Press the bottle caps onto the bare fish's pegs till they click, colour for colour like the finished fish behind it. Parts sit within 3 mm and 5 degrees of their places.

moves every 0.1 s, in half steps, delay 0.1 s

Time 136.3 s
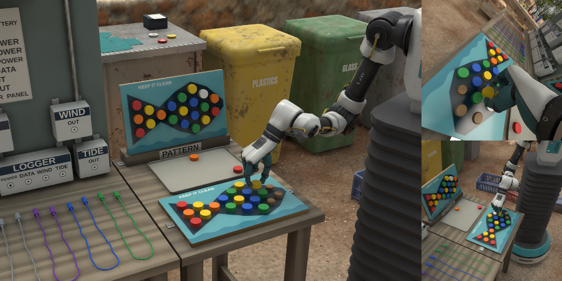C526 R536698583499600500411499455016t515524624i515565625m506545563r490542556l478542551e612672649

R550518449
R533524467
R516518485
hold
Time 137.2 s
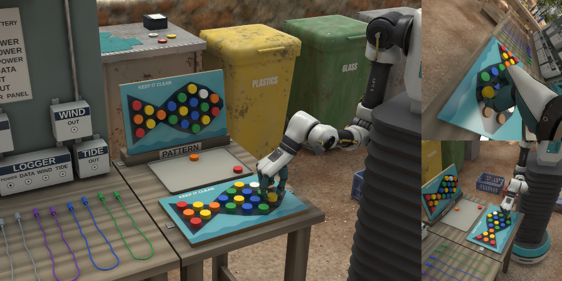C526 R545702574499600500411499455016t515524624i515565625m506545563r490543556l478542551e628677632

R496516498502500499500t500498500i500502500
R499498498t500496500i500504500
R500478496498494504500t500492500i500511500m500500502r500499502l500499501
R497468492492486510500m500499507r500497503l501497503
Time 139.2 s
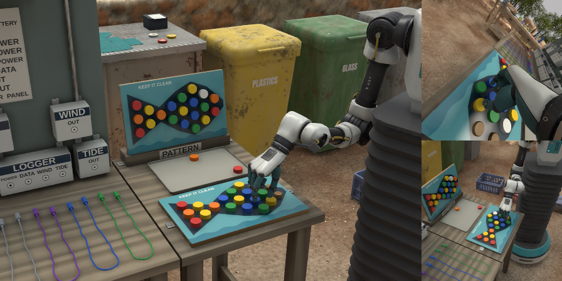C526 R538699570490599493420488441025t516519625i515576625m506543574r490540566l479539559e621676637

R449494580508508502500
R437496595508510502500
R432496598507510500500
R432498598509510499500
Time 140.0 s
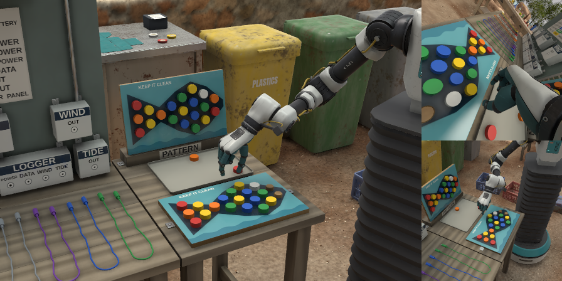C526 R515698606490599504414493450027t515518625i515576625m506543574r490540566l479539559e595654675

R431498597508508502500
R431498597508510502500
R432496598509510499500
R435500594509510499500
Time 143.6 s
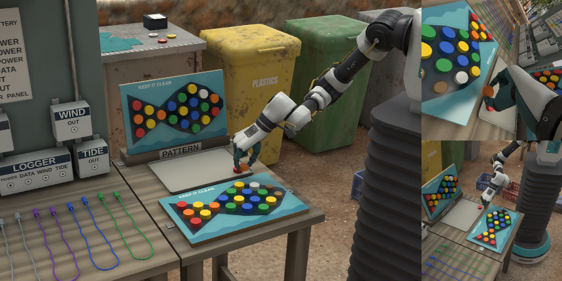C526 R529698610490598519409499458013t515527624i516566625m507545563r490542557l478541551e606661673

R577510431
R559518448499498498500
R539524465500498500500
R518518484500498500500
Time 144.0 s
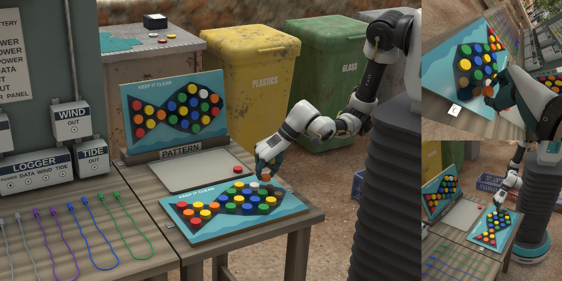C526 R544699596491598519410500456014t515527624i516566625m507545562r490543556l478542551e627675650

R506508494
hold
hold
hold
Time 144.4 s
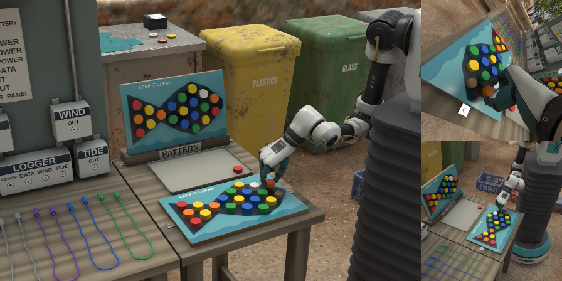C526 R546702594491598519411500455014t515527624i516566625m507545562r490543556l478542551e631676646

R502512499t501510498i501490498
R502524499t499500500i500499500
R502518499t500498500i500502500
R499498498t500496500i500504500
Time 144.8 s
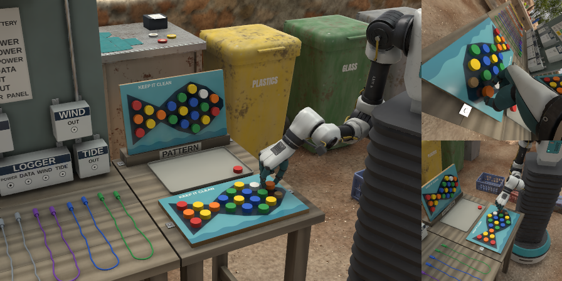C526 R546705594491598519411500455015t515527624i516567626m507545562r490543556l478542551e631676647

R499480498494500502500t500492500i500509500m500499503r500499502l500499501
R493468497487498501500t500492500m500499506r500499504l500500503
R485472495479498501500l500499503
R476484492475498502500t500498500i499501500m500500506r500499506l501498506
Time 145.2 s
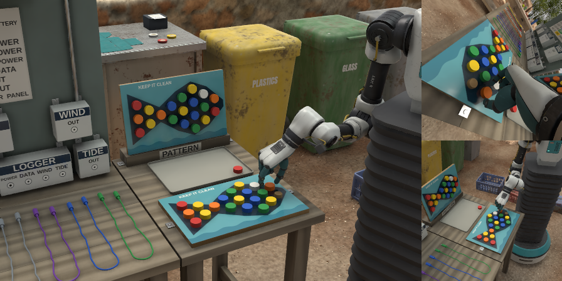C526 R546702594490598514411498455025t515519624i516575626m507544565r490542558l478541552e630675649

R472494490472498504500m500500506
R472498490473498503500m500499505r500499505l500500503
R483508492482500502500r500500502l500500502
R494518494r500500502
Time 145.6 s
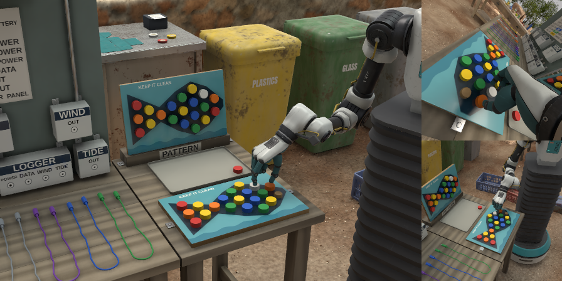C526 R540701592488599497412488455028t515517624i515576626m507544573r490541564l478539558e623671661

R502526496m500500501
R502534499
hold
Rt501496502
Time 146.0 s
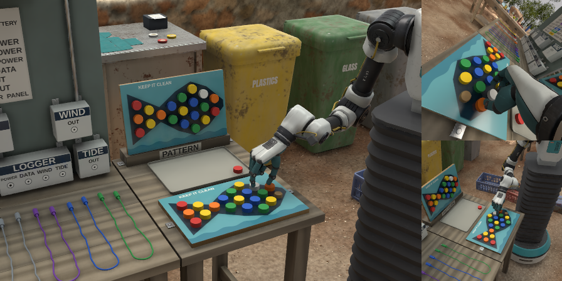C526 R540702591487599493412485455024t514520623i515576626m507543574r490540566l478539559e622670662

Rt502495502
R499530503501500502500t502494502
Rt502494502
Rt502494502
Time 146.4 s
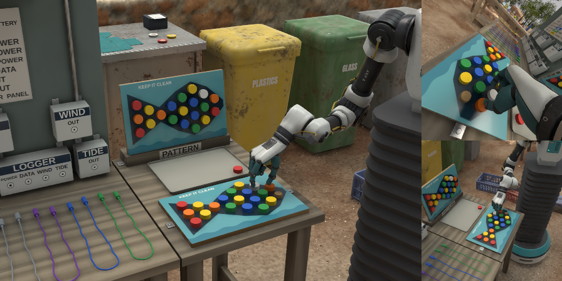C526 R539701591488599493412486455025t514520623i515576626m507543574r490540566l478539559e621670662

Rt502493502
R501516502
R501488502t502492502
R496474512501508502500t502491502
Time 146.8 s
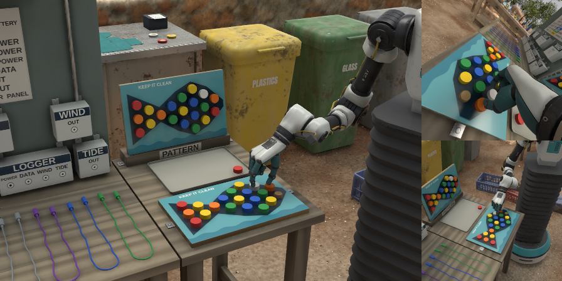C526 R539701591489599493412487455025t515520624i515576626m507543574r490540566l478539559e621670662

R488474529502520499500t501495501
R477484553501528494500t499503499
R467492574503532493500
R459496591503532493500t498504499
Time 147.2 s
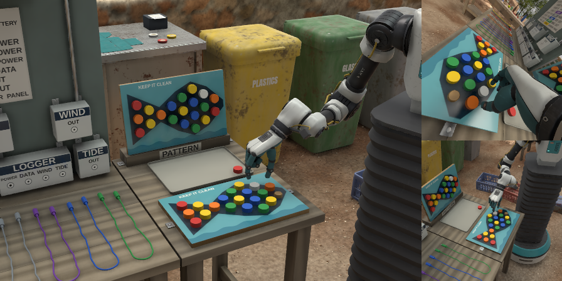C526 R536698599491599495406490467030t516514625i515576626m507543574r490540566l478539559e617667668

R456498595502532492500t499502499
R456500590502532492500
R459506584502532492500
R468514568502530492500
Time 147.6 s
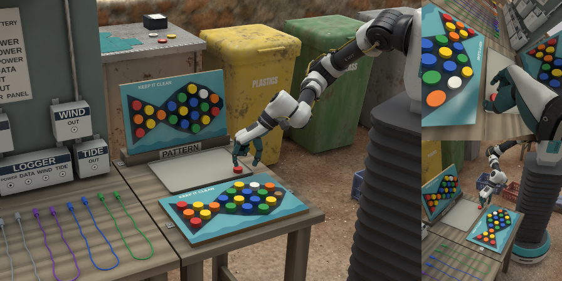C526 R527698618496600498401495488027t515517624i515576626m507543574r490540566l478539559e600645688

R477520546503528493500
R487520525502520496500
R495512508501510497500
hold
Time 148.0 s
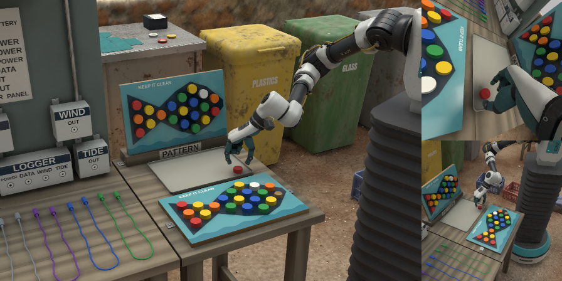C526 R523702627500600500400500505027t515517624i515576626m507543574r490540566l478539559e595637691

hold
hold
R500512500t500504500i500494499
R500524500503502501500
R502528499t500504500i500494500
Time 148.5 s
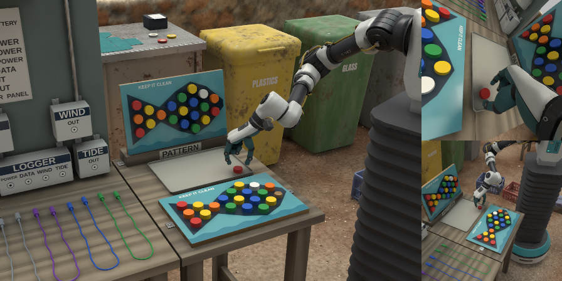C526 R523703627500600500400500505026t515518624i515575626m507543574r490540566l478539559e595639691

R502520496t500504500i500496500
R501512497i500496500
Rt500504500i500495500
Rt500504500
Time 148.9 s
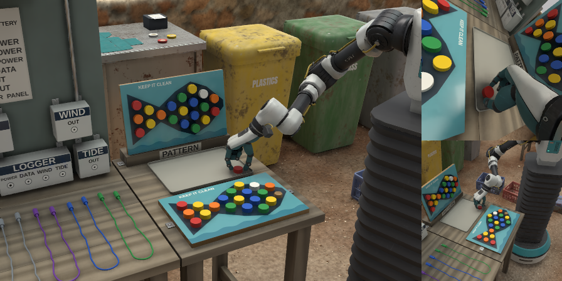C526 R523708627500600501400500506018t515523624i515569625m507543574r490540566l478539559e601647687

R502492499t500499500i500501500
R501478497t500507499i501493498m500500499r500500499
R505462492500498500500t501514497i502486496m500500497r500500497l501500497
R515458476500490500500t502520495i503481494
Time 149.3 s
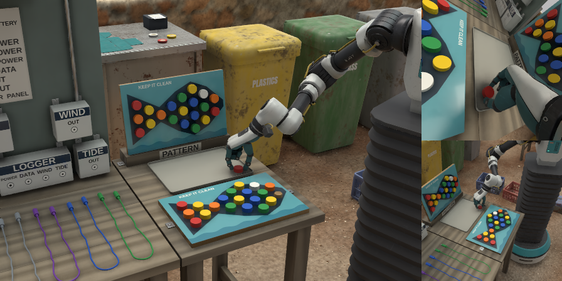C526 R523707627500600501400500506016t515524624i515567625m507543574r490540566l478539559e600645687

R528462456500480500500m500500497r500500497
R545470433500474500500t502520494i503481494m500500497r500500497l501501498
R555474415500472500500m500500497l501501498
R561484406500474500500m500500497r500500497l500500498
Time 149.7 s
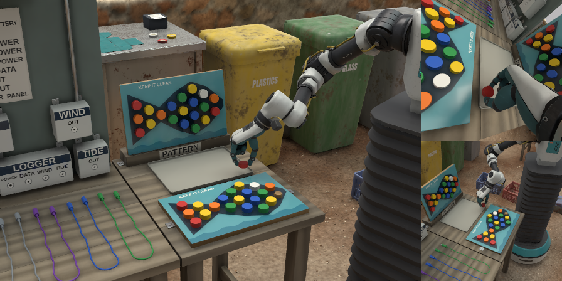C526 R528700620499600501400500495013t515526624i516565625m507544570r490540562l479539556e599644688

R560490404500474500500m500500497r500500497l500500498
R560496404500474500500
R559500407500472500500m500500497r500501497l500501498
R558504413500472500500
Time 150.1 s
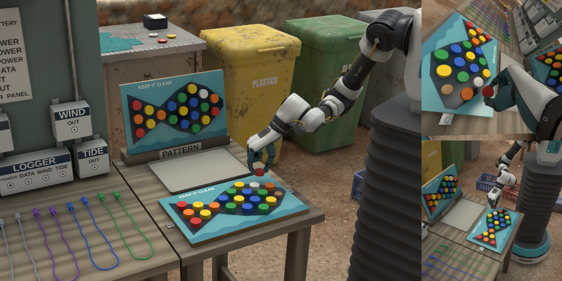C526 R540698602499600500403499477013t515526624i516566625m507544567r490540559l479540553e616667667

R552508421500474500500
R539516442500476500500m500501498r499501499l500501499
R527524461500480500500
R512518482500488500500
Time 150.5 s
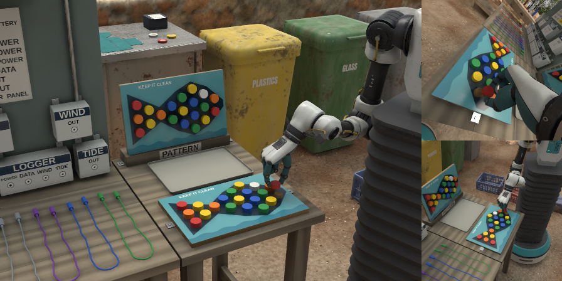C526 R550700586499600500408499460013t515526624i516566625m507544564r490541557l478541552e630676645

Rt502518495r500501499
R501498497
hold
hold
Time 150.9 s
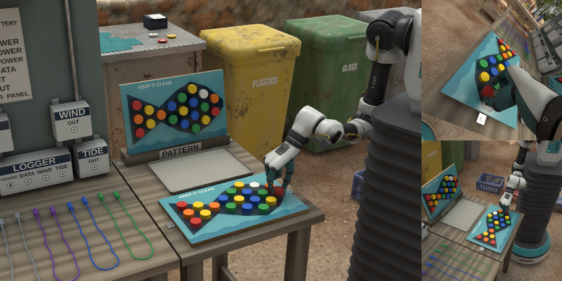C526 R551702584499600500411499455014t516526624i516566625m507545563r490542556l478542551e633676644

R502512499t500509498i501490498
R500522500t499500500i500499500
Rt500498500i500502500
R500496500t500496500i500504500
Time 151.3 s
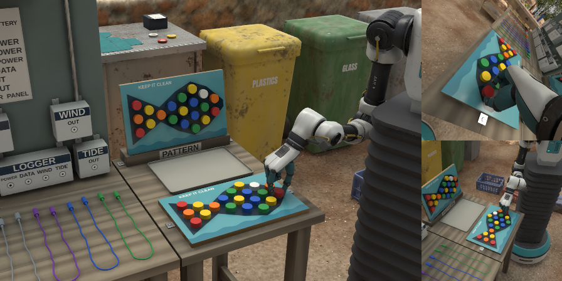C526 R551705584499600500411499455015t515526624i515566626m507545563r490542556l478542551e633676644

R501478497498492504500t500492500i500509500m500499503r500499502l500499501
R497468492494484509500i500509500m500500506r500497503l500500503
R480472480491476515500t500495500i500506500m500498507r500498506l500499503
R465486472488474518500t500499500i500502500m499500506r500499504l501498506
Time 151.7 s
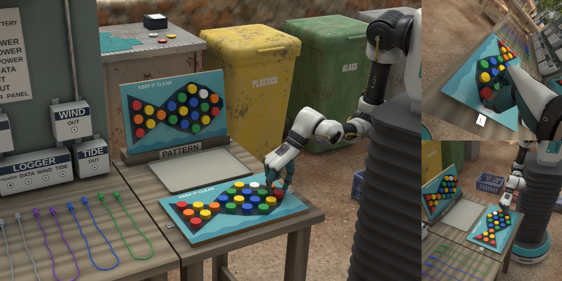C526 R551702584496600498413496450026t515518624i515574626m507544566r490541558l478541552e632676646

R469506477491482513500m499500505r500500503
R486520490496492505500r500500502l500500503
R500524496m500500502r500500502l500500502
R503530498m500500501r500500502
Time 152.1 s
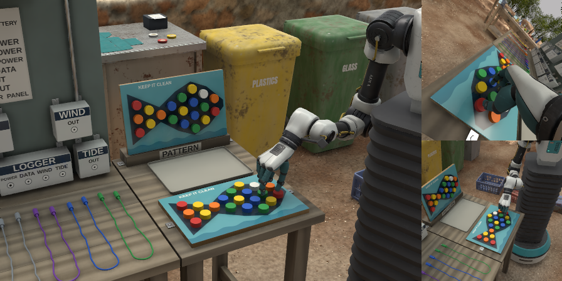C526 R545701580489599491421486441027t515518624i515577625m506544573r490540562l479539558e628675650

R502530499r500500502
R500530500t501498501m500500501r500500502
Rt502497502
hold
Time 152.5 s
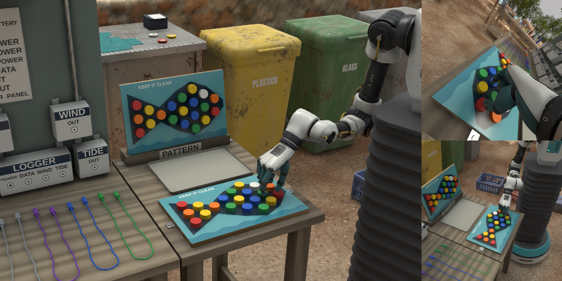C526 R546701580489599492421486440026t514519623i515577626m506543574r490540565l478539559e627675650

Rt502496502
R503514501t502483501i500512500
R503488501t502474500i500518500
R492468505500504500500t502470499
